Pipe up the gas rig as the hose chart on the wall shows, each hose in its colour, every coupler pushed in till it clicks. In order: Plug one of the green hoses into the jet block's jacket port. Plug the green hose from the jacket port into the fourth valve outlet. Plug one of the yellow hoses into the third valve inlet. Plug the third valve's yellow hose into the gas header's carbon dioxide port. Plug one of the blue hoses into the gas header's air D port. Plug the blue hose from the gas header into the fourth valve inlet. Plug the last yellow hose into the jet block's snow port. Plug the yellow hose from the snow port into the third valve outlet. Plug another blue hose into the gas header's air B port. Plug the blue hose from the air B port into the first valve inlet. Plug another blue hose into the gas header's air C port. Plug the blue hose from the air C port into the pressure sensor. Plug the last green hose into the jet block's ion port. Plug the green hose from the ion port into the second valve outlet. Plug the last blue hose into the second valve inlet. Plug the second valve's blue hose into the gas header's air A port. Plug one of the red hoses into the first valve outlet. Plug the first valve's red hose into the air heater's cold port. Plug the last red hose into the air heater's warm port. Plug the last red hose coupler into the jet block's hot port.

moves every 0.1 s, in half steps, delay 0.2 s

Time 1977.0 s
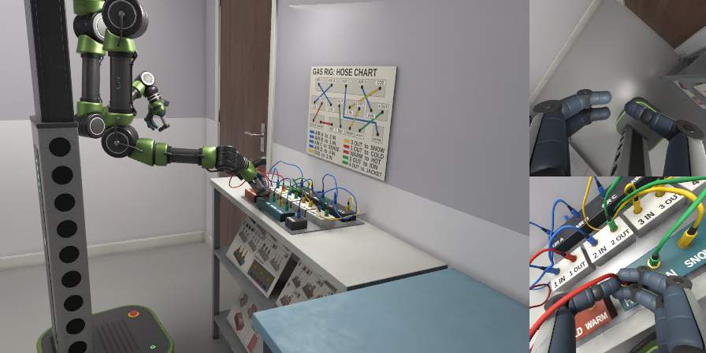C514 R504607618566573519498527404000t500495628i512509630m488499627e383557580 L373570737491594533587524456016t500517630i512484631m488484630e324557661

hold
hold
R499514493
hold
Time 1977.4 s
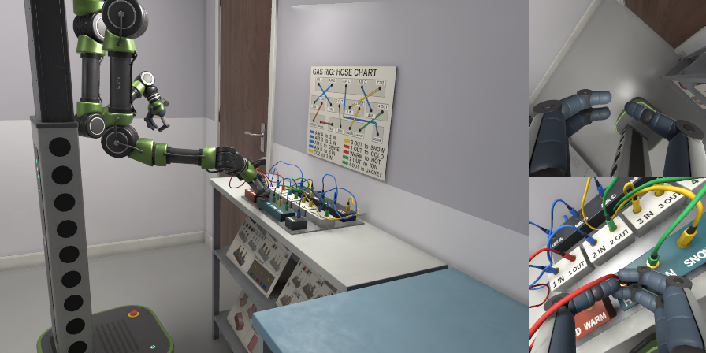C514 R504608618566573519498527404000t500494627i512509630m488499627e383557580 L373570737491594533587524456016t500517630i512484631m488484630e324557661

hold
R498514495
hold
R500514496
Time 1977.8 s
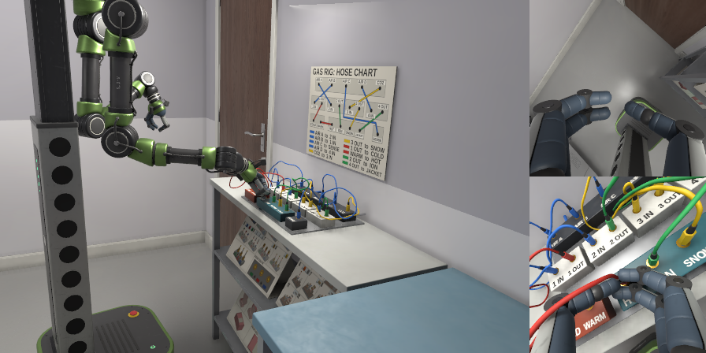C514 R504608618566573519498527404000t500495627i512509630m488499627e383557580 L373570737491594533587524456016t500517630i512484631m488484630e324557661

R499514493
R495512493
R496510491
R498510490
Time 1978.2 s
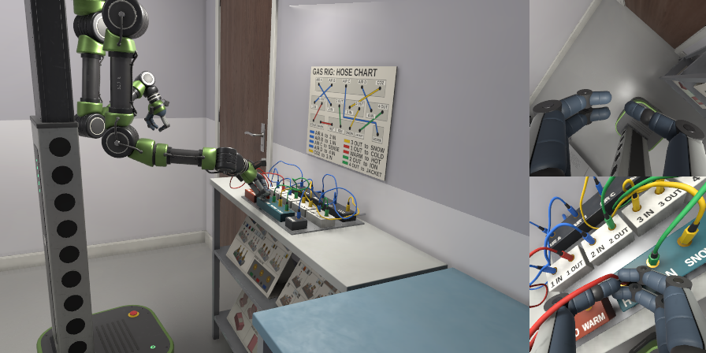C514 R504609618566573519498527404000t500495627i512509630m488499627e383557580 L373570737491594533587524456016t500517630i512484631m488484630e324557662

R503510490
R504510493
R502510496
R499510497
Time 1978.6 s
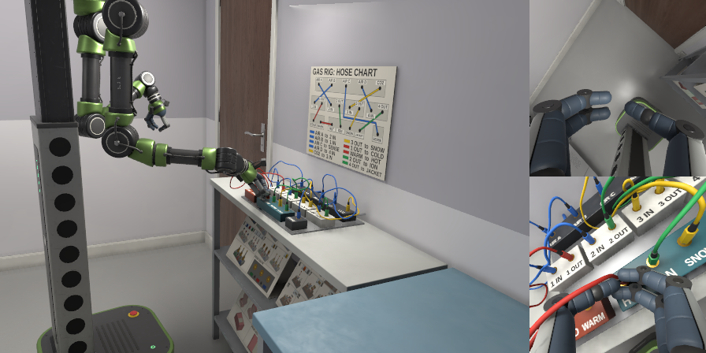C514 R504609618566573519498527404000t500494627i512508630m488498627e383557580 L373570737491594533587524456016t500517630i512484631m488484630e324557662

R497510496
R496510494
hold
R497510492
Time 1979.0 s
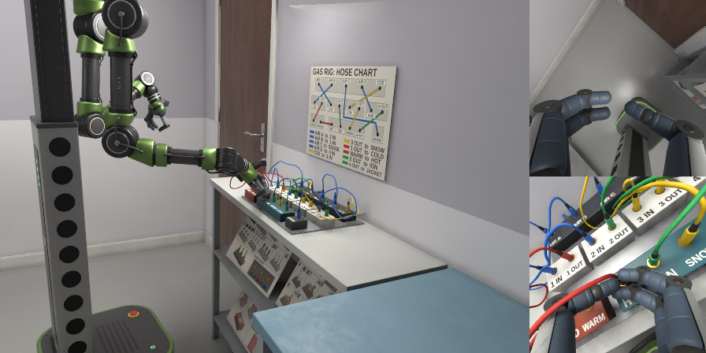C514 R505609618566573519498527404000t500494627i512508630m488498627e384557580 L373570737491594533587524456016t500517630i512484631m488484630e324557661

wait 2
R499504493t500516488i500485492m500494495
R498498495t500507494i500493496m500502499
Rt500494500i500503499m500513502
R498496495t500489502i500507501m500517504
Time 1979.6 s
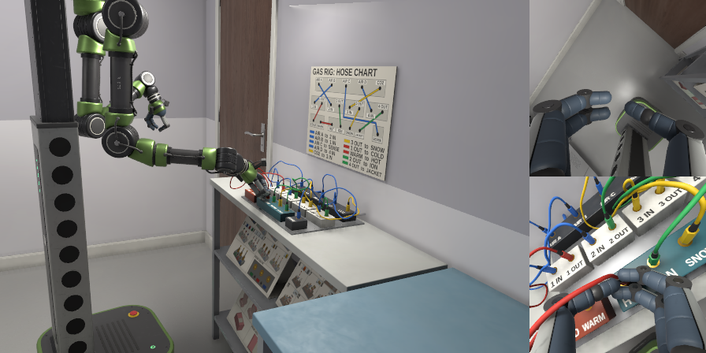C514 R504609618566573519498527404000t500494628i512508630m488499627e383557580 L373570737491594533587524456016t500517630i512484631m488484630e324557662

R493494492t500488502i500509501m500514503
R485488490t500489502i500507501
R473484486t500496501i500503500
R466478483
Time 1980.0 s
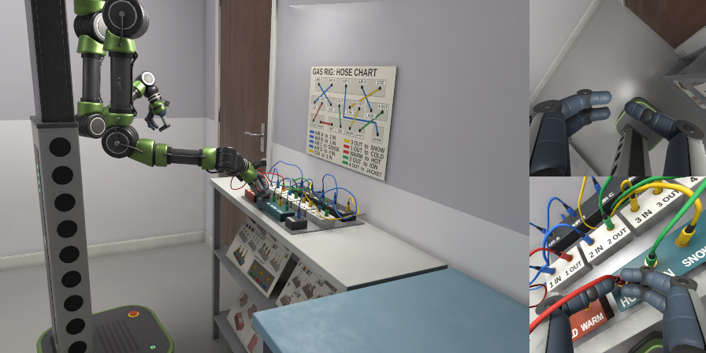C514 R504608617566573518498526404013t500484629i512515630m488514630e382557580 L373570736491594533587524456016t500517630i512484631m488484630e324557662

R458474476t500501500
R452472471t500502500
R447476468
R447482471
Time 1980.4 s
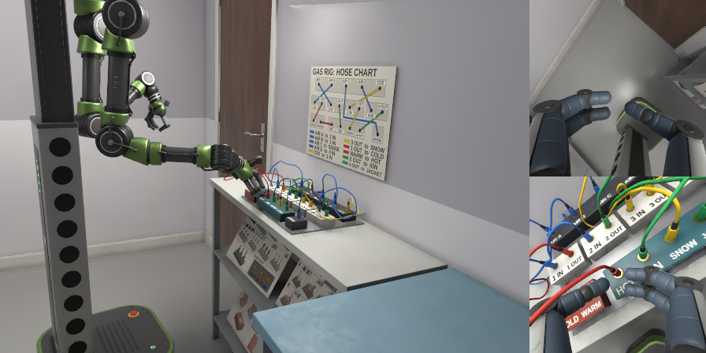C514 R500606615566573518498526404017t500481630i512517630m488516630e378557580 L373570737491594533587524456016t500517630i512484631m488484630e324557662

R461490480
hold
hold
hold
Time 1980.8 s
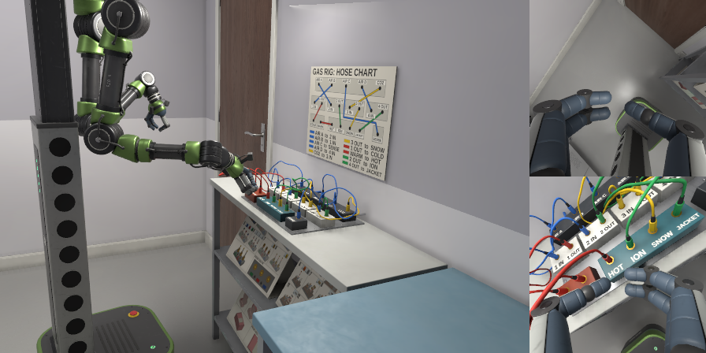C514 R491602610566573518498526404016t500483630i512517630m488516630e369555580 L373570736491594533587524456016t500517630i512484631m488484630e324557662

R499500497
hold
hold
hold
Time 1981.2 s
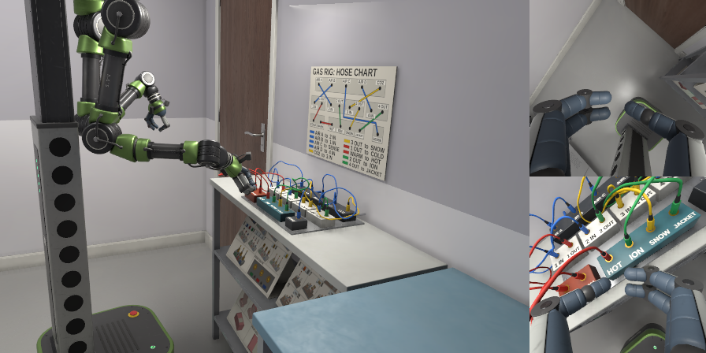C514 R491602610566573518498526404016t500483630i512517630m488516630e369555580 L373570736491594533587524456016t500517630i512484631m488484630e324557662

hold
R513502480i500499500
R526504457
R540504439
R547506434
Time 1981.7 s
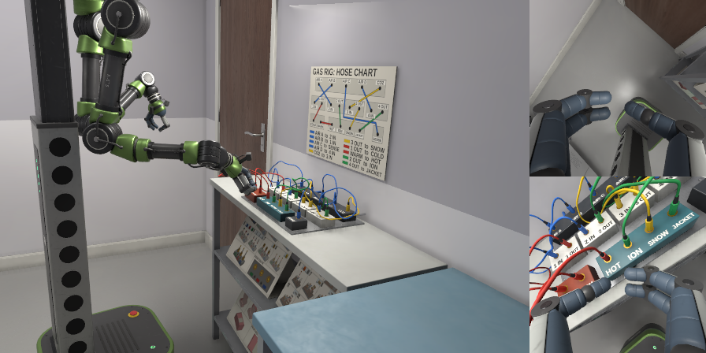C514 R492602608566573518498526404016t500483630i512516630m488516630e369555581 L373570737491594533587524456016t500517630i512484631m488484630e324557662

R551506439
R556508443
R561508455
R561508468
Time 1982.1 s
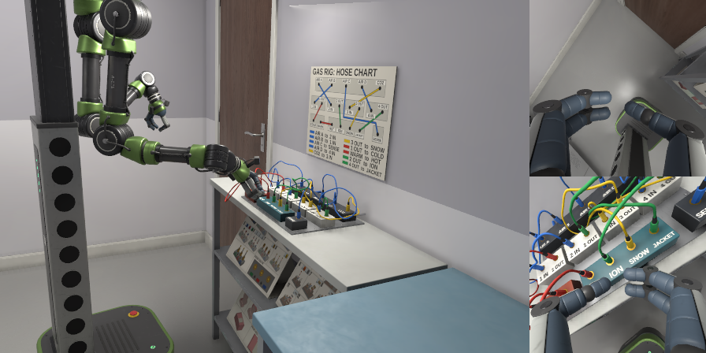C514 R501604597566573519498527404015t500483630i512516630m488516630e379557583 L373570736491594533587524456016t500517630i512484631m488484630e324557662

R547504483
R526502493
hold
R501498498
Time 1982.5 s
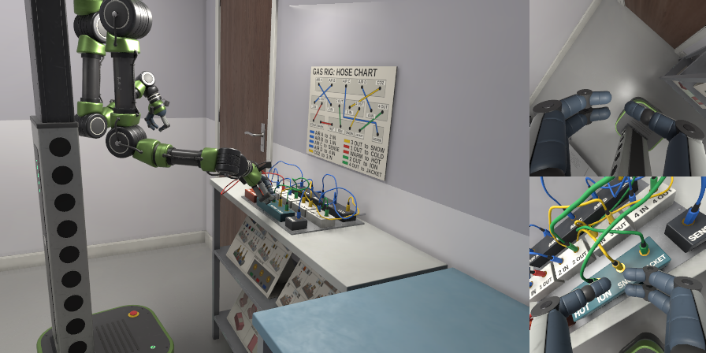C514 R509605593565573519498527404015t500483630i512516630m488516630e387558582 L373570736491594533587524456016t500517630i512484631m488484630e324557662

hold
hold
hold
hold
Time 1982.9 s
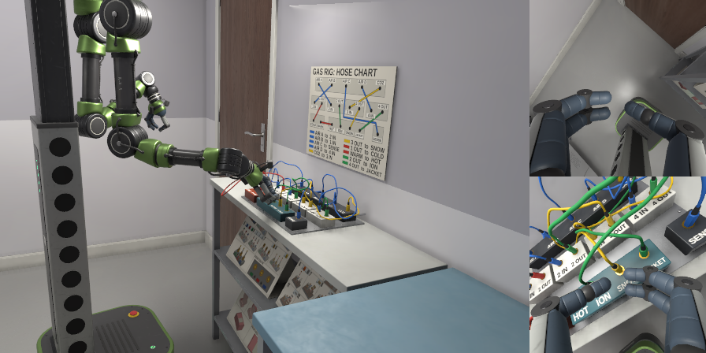C514 R510605593566573519498526404015t500483630i512516630m488516630e389558581 L373570736491594533587524456016t500517630i512484631m488484630e324557661

R515508505t500501500i500499500m500499500
R530514511
R532514512
hold
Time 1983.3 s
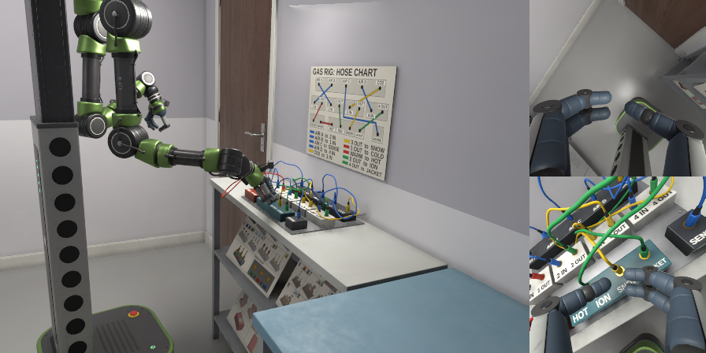C514 R511606593566573518498526404015t500483630i512515630m488515630e389558581 L373570736491594533587524456016t500517630i512484631m488484630e324557662

hold
hold
hold
hold
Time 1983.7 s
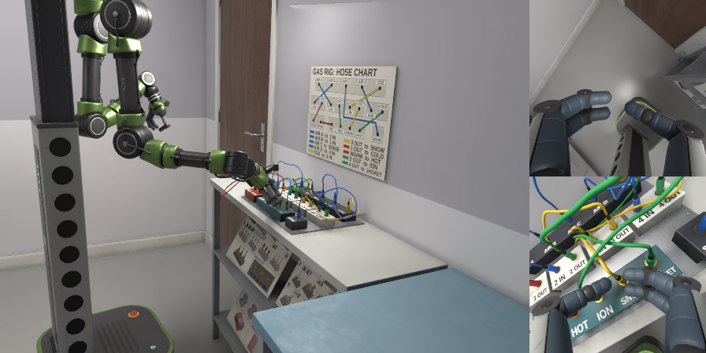C514 R514607595565573519498526404014t500484629i512515630m488515630e393558581 L373570736491594533587524456016t500517630i512484631m488484630e324557661

hold
Rt500504500i500496500m500496500
Rt500505500m500495500
Rt500505500i500495500
Rt500505500i500495500m500495500
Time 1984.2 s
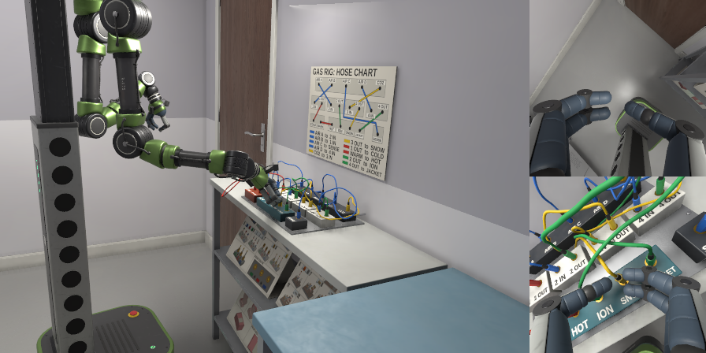C514 R514607595566573519498526404010t500486629i512513630m488513630e393558581 L373570736491594533587524456016t500517630i512484631m488484630e324557661

Rt500505500i500495500m500495500
Rt500505500i500495500m500495500
Rt500505500i500500501m500495500
Rt500499500i500501500m500495500
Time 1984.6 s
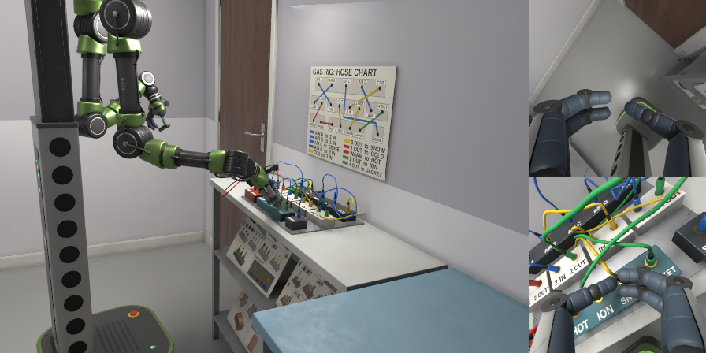C514 R514607595566573519498526404000t500491630i512508631m488508631e393558581 L373570736491594533587524456016t500517630i512484631m488484630e324557662

Rt500499499m500495500
Rt500505497i500496498m500498499
Rt500513492i500490495m500494495
R500502500t500516489i500487493m500492493
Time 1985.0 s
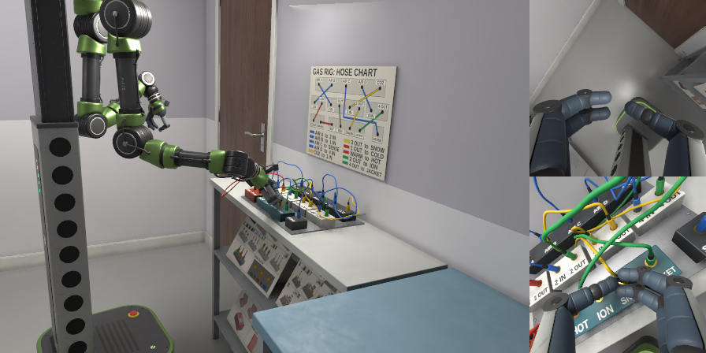C514 R514607595566573518498526404000t500492630i512509631m488502631e393558581 L373570736491594533587524456016t500517630i512484631m488484630e324557662

R498506499t500511493i500490495m500494496
R499510497t500509494i500491495m500497498
R499514497t500510493i500489494m500496497
Rt500512491i500488493m500494496
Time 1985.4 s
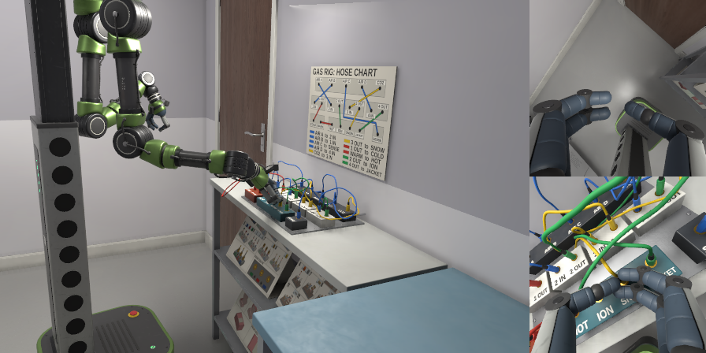C514 R514607595566573518498526404000t500495629i512509631m488501629e393558581 L373570736491594533587524456016t500517630i512484631m488484630e324557662

Rt500514490i500486492m500492495
Rt500515489i500485491m500491494
R499510497t500517487i500483489m500490493
Rt500517486
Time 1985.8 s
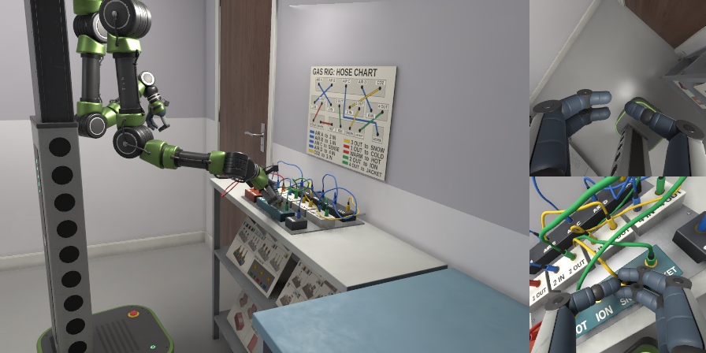C514 R515608595566573519498526404000t500495628i512509631m488500628e394558581 L373570737491594533587524456016t500517630i512484631m488484630e324557661

hold
R499512497
R498514495
R496516494
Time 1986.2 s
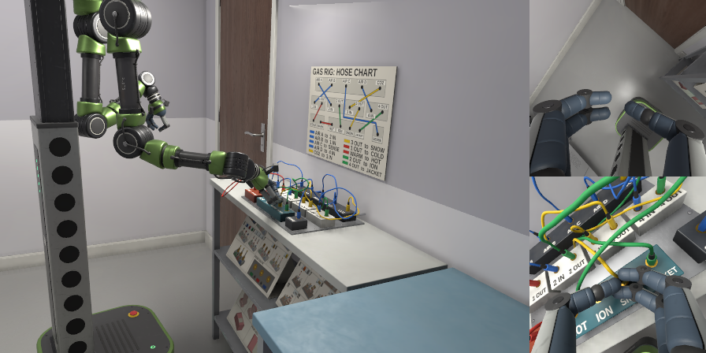C514 R515608595566573519498526404000t500496627i512509631m488499628e394558581 L373570737491594533587524456016t500517630i512484631m488484630e324557661

R495516493
hold
R498516490
R502516492
R503516495
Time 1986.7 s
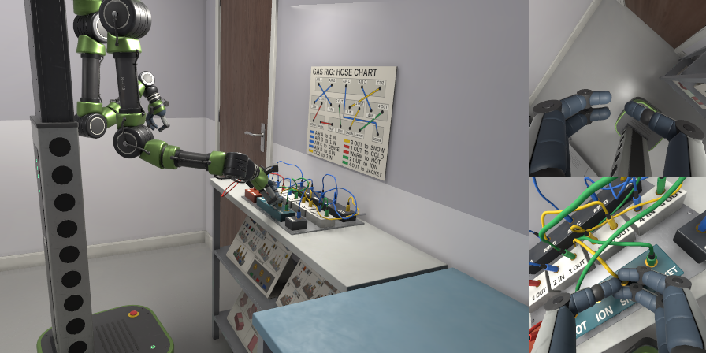C514 R514608595566573519498526404000t500495627i512509631m488499628e394558581 L373570737491594533587524456016t500517630i512484631m488484630e324557661

R502516496
R499516497
R497516496
hold
R496516494
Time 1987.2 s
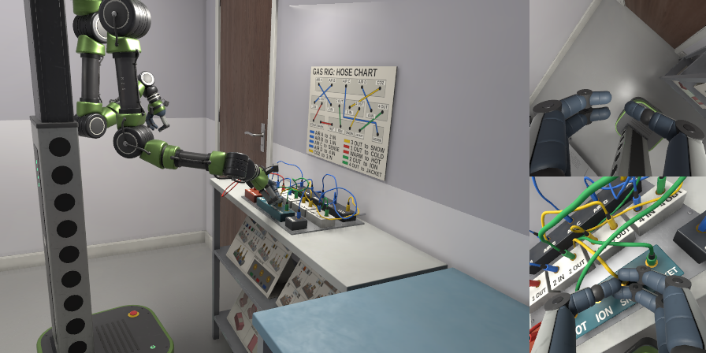C514 R515608595566573519498527404000t500495627i512509631m488499627e394558580 L373570737491594533587524456016t500517630i512484631m488484630e324557661

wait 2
R498518495
R498520495
R496522494
R495522493
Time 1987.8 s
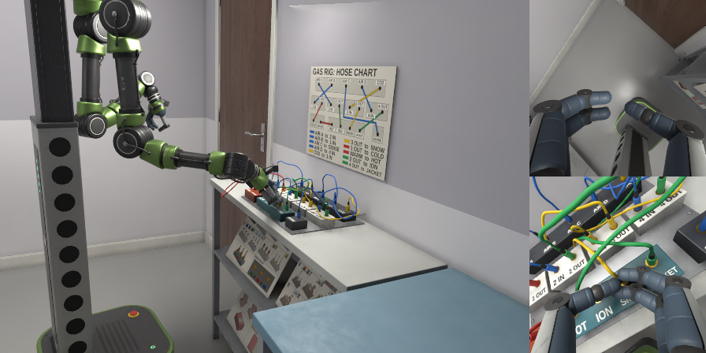C514 R515608595566573519498526404000t500495627i512509631m488499627e394558580 L373570737491594533587524456016t500517630i512484631m488484630e324557661

R496522491
R500522491
R502522492
R503522495
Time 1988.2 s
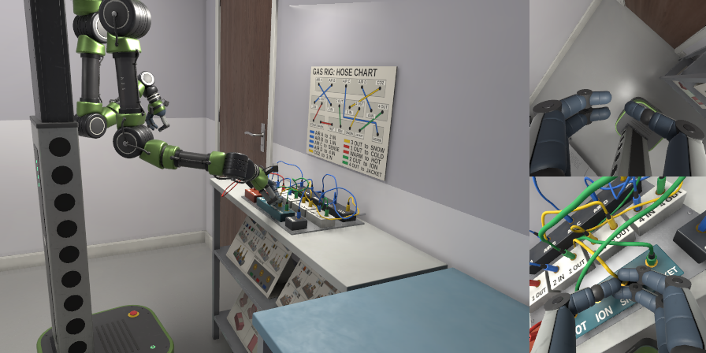C514 R515608595566572519498527404000t500495627i512508631m488499627e394558580 L373570737491594533587524456016t500517630i512484631m488484630e324557661

R501520498
R498520499
R496520495
R496520494
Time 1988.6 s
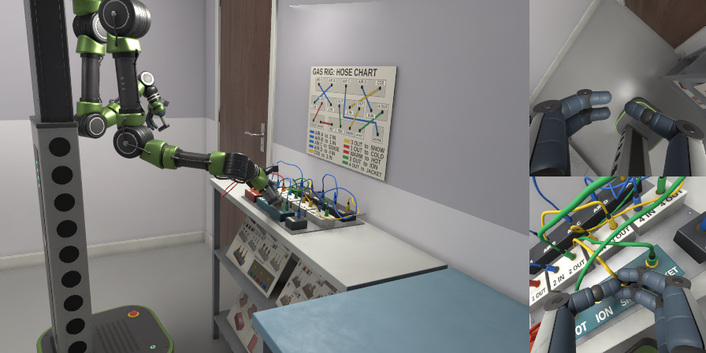C514 R515608595566572519498527404000t500495626i512508631m488499627e394558580 L372570737491594533587524456016t500517630i512484631m488484630e324557661

R496520491
hold
hold
hold
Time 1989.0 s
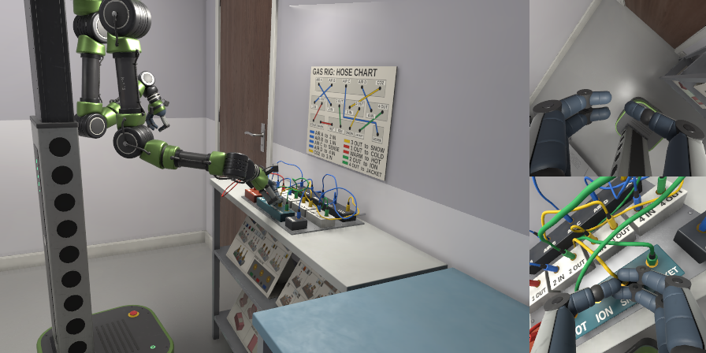C514 R515608595566572519498527404000t500495626i512508631m488499627e394558580 L373570737491594533587524456016t500517630i512484631m488484630e324557661

R498508495t500516488
R498500495t500510493i500489493m500498497
R498496495t500498499i500500497m500509501
Rt500489503i500507500m500516503
R492494494t500487503i500509500m500515503
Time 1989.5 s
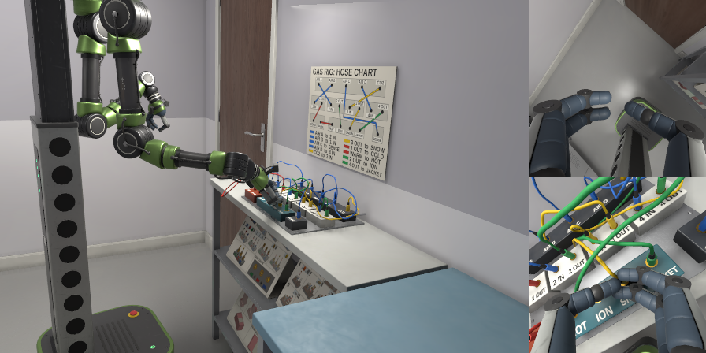C514 R515608595566573519498526404000t500495626i512508631m488500627e394558580 L373570737491594533587524456016t500517630i512484631m488484630e324557662

R483492494t500487503
R472488493t500491502i500504500m500505501
R463486490t500498501i500501500
R454484488t500502500
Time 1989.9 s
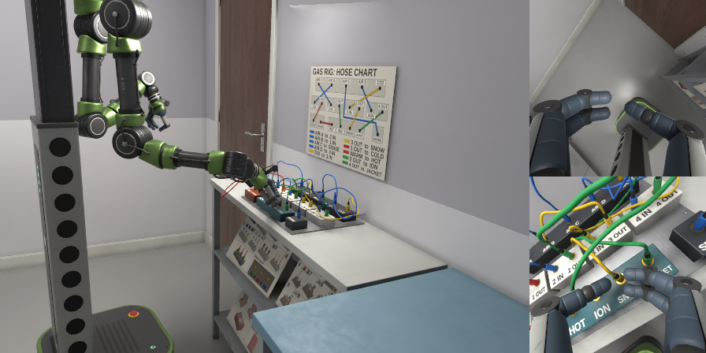C514 R513607594566573519498526404016t500482629i512516630m488515630e393558581 L373570736491594534587524456016t500517630i512484631m488484630e324557662

R446482486
R443484484
R444486483
R459490488
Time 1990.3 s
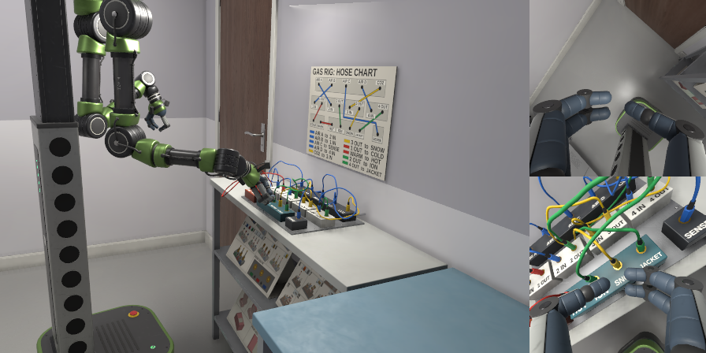C514 R505605592566573518498526404016t500482630i512516630m488516630e384557582 L373570736491594533587524456016t500517630i512484631m488484630e324557662

hold
hold
R496500498
hold
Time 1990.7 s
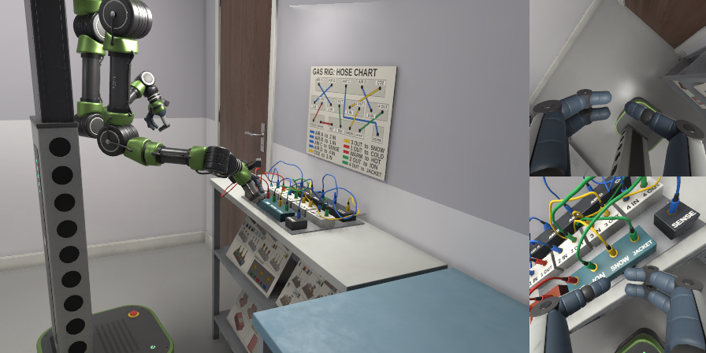C514 R500603590566573519498526404016t500483630i512516630m488516630e380557584 L373570736491594533587524456016t500517630i512484631m488484630e324557662

R498500499
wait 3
R496500521
R494500542t500501500i500499500
R497502559
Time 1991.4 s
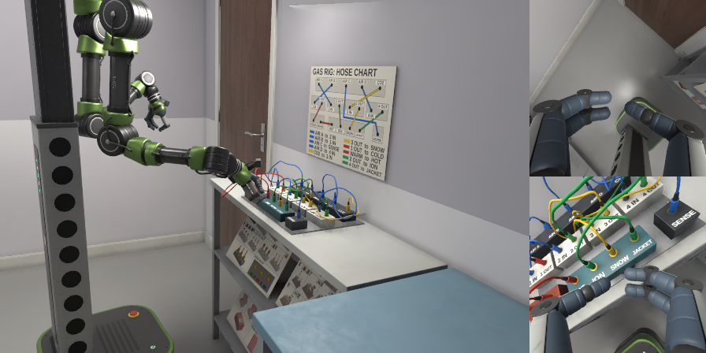C514 R500604590566573518498526404016t500483630i512516630m488516630e380557584 L373570736491594533587524456016t500517630i512484631m488484630e324557662

R504504563
R518506556
R530506547
R529504531
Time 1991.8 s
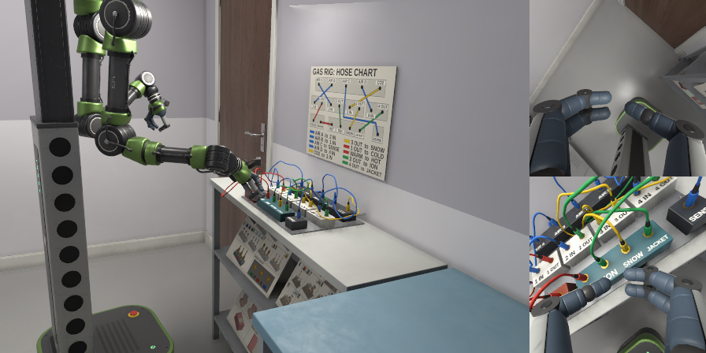C514 R500604598566573518498526403015t500483630i512516630m488516630e378557583 L373570736491594533587524456016t500517630i512484631m488484630e324557662

hold
hold
hold
hold
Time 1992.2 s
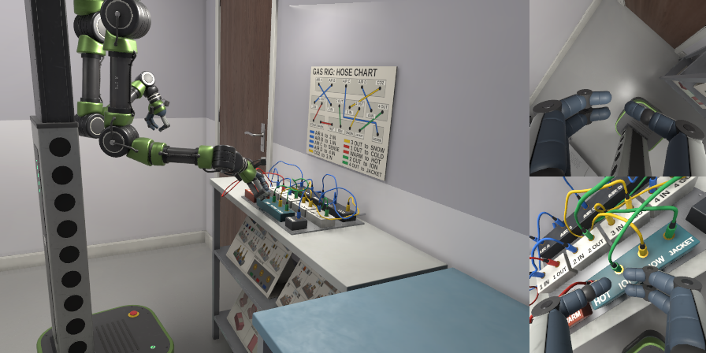C514 R504605604565573518498526404015t500483630i512515630m488516630e382557581 L373570736491594533587524456016t500517630i512484631m488484630e324557662

hold
hold
R517506506m500499500
R532512512
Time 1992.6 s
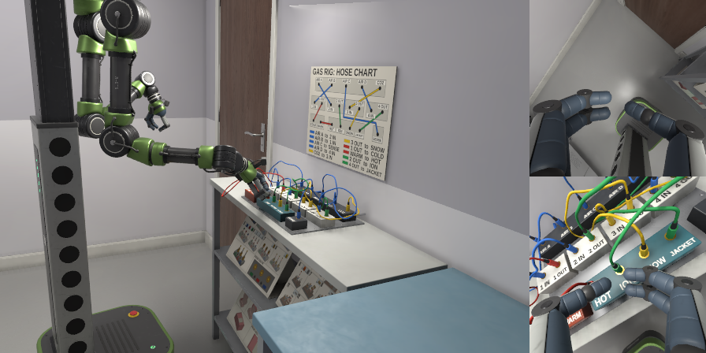C514 R504605604566573518498526404015t500483630i512515630m488516630e382557581 L373570736491594533587524456016t500517630i512484631m488484630e324557662

R534512513
hold
hold
Rt500501500
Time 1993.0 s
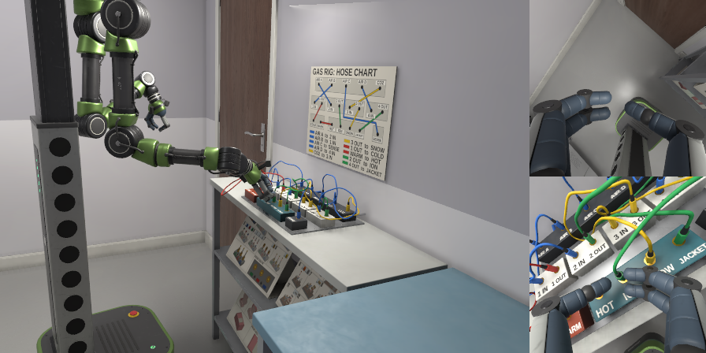C514 R509607606566573519498526404015t500483630i512515630m488515630e387558581 L373570736491594533587524456016t500517630i512484631m488484630e324557662

R497500501
hold
hold
hold
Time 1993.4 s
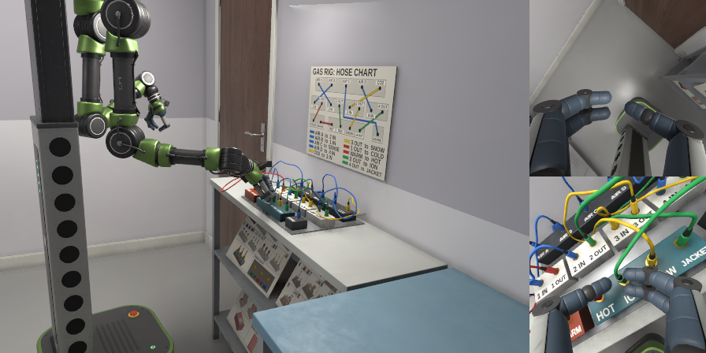C514 R509607606566573519498526404014t500484630i512515630m488515630e387558581 L373570736491594533587524456016t500517630i512484631m488484630e324557661

hold
hold
Rt500505500i500495500m500495500
hold
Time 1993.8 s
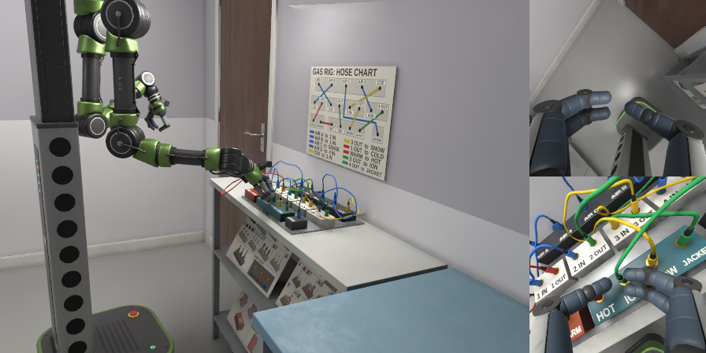C514 R509607606566573519498526404014t500484630i512515630m488515630e387558581 L373570736491594533587524456016t500517630i512484631m488484630e324557662

Rt500505500
Rt500505500i500495500m500495500
Rt500505500i500495500m500495500
Rt500505500i500498500m500495500
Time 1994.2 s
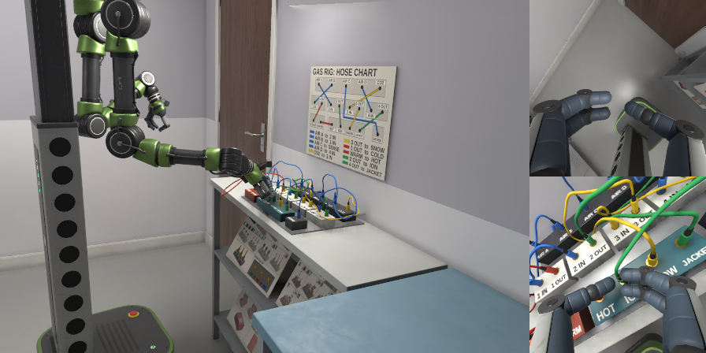C514 R509607606566573519498526404005t500489630i512511630m488510630e387558581 L373570736491594533587524456016t500517630i512484631m488484630e324557662

Rt500505500i500501500m500495500
Rt500500499m500495500
Rt500499499m500495500
Rt500504497i500497498m500498498
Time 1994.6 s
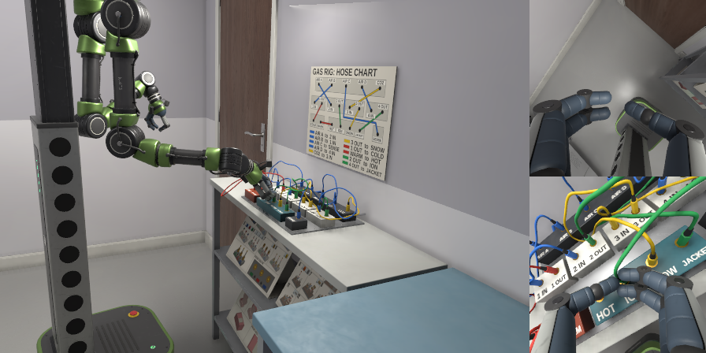C514 R509607606566573519498526404000t500494630i512510631m488505631e387558581 L373570736491594533587524456016t500517630i512484631m488484630e324557662

R499500497t500511494i500492496m500495496
R499504497t500516489i500488493m500491493
R499508497t500511493i500491495m500493496
R499512497t500510493m500494496
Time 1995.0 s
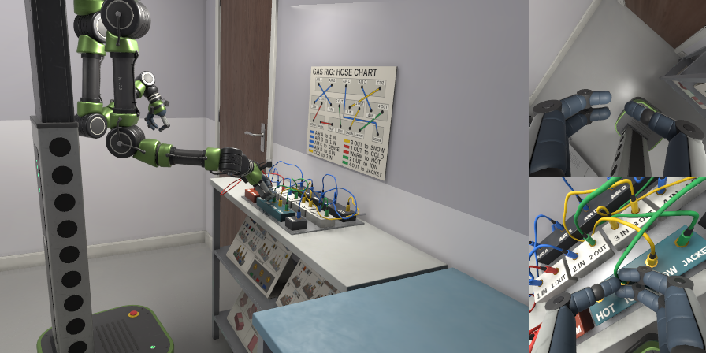C514 R509607606566573519498526404000t500495628i512510631m488502629e387558581 L373570736491594533587524456016t500517630i512484631m488484630e324557662

R499514497t500512492i500489494m500494496
Rt500513490i500488493m500492495
Rt500515489i500486492m500491494
Rt500516487i500485491m500490493
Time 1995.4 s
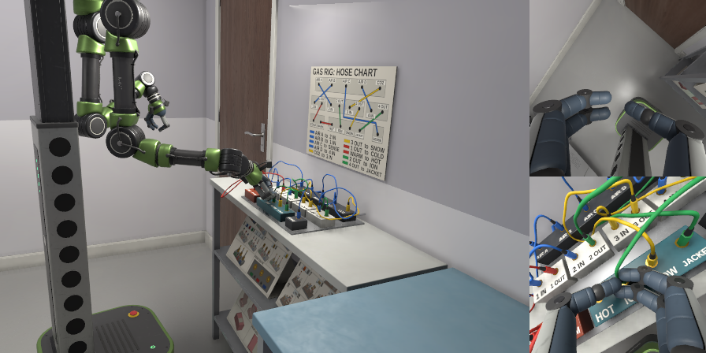C514 R509608606566573519498527404000t500496628i512510630m488501629e387558581 L373570737491594533587524456016t500517630i512484631m488484630e324557661

Rt500517486i500484490m500489492
R497510496t500516487
Rm500490493
R498512495
R498516495
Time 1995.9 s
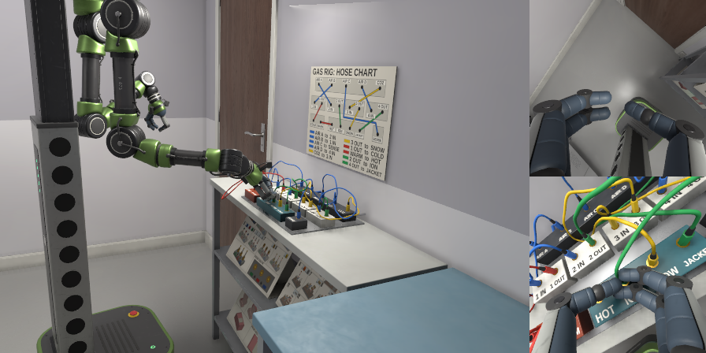C514 R509608606566573519498527404000t500497627i512509630m488500628e388558581 L373570737491594533587524456016t500517630i512484631m488484630e324557661

R496516494
R495518493
hold
R498516490
R500516491
R501516494
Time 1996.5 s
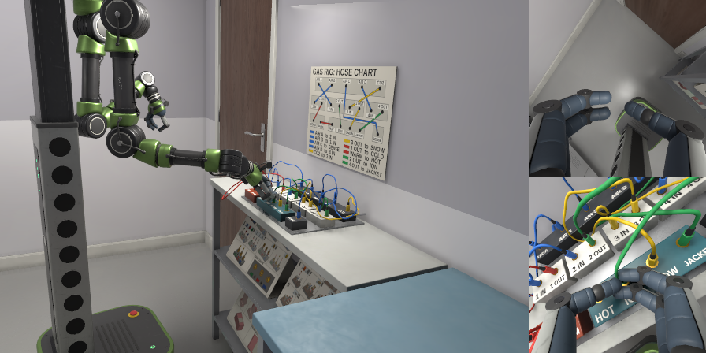C514 R509608606566572519498527404000t500496627i512509630m488499628e388558581 L373570737491594533587524456016t500517630i512484631m488484630e324557661

R502516496
R498516499
R496516498
R496516495
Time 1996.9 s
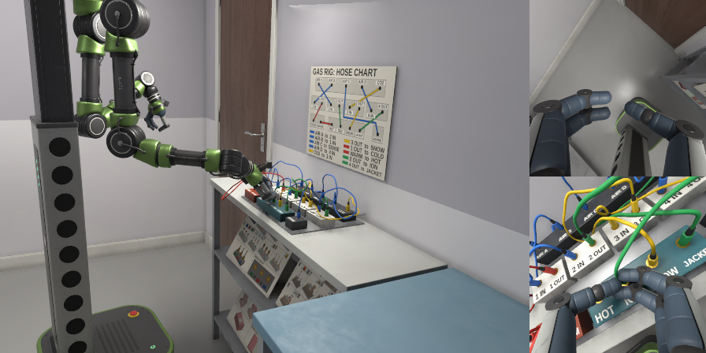C514 R510608606566573519498527404000t500496627i512509630m488499628e388558581 L373570737491594533587524456016t500517630i512484631m488484630e324557661

R495516493
hold
hold
hold
R496520494
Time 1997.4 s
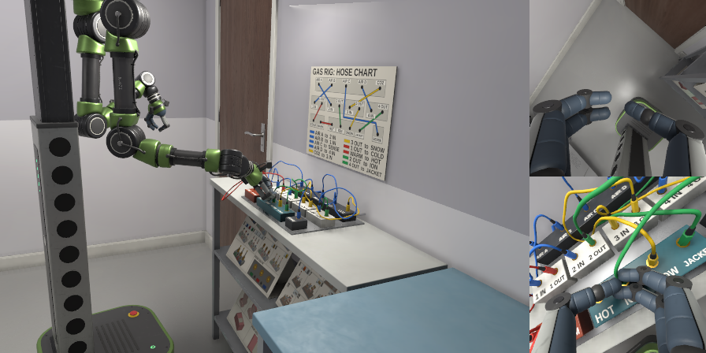C514 R509608606566572519498527404000t500496627i512508630m488499628e388558581 L373570737491594533587524456016t500517630i512484631m488484630e324557661

R496522494
R495522493
R493522492
R496522491
R498522490
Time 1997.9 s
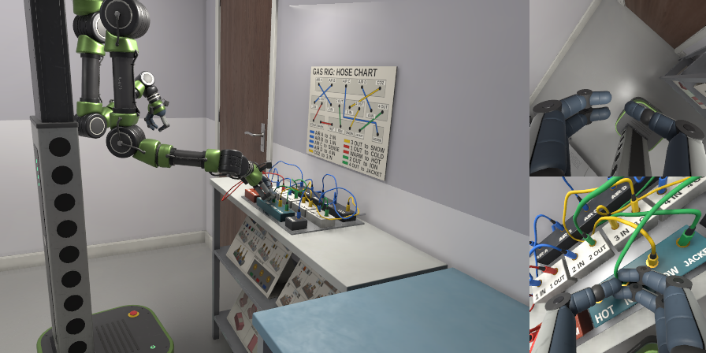C514 R509608606567572519498527404000t500496627i512508630m488499628e388558581 L373570737491594533587524456016t500517630i512484631m488484630e324557661

R501522494
R502522496
R499522497
R496522498
R496522495
